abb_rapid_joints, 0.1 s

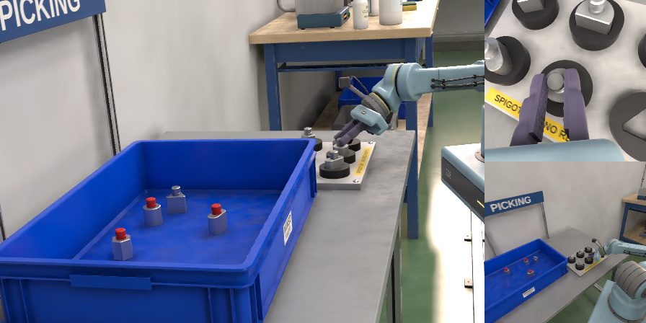R joints 123 102 83 138 84 -44 15, 358 -268 69, 82 18 -55, 23 -97 1, 17. Torso joints 518. Base. Camera 652 1331 542, -4 -95 -30, -99 7 -8
MoveAbsJ [122.6,102.4,82.8,137.7,83.9,-43.6,14.7], vmax, fine, tool0;
g_MoveTo 16.9;
Set_torso [518.2];
Set_base [0.0,0.0,0.0];

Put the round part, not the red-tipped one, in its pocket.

MoveAbsJ [122.7,102.4,82.7,137.7,83.9,-43.4,14.7], vmax, fine, tool0;
g_MoveTo 0.0;
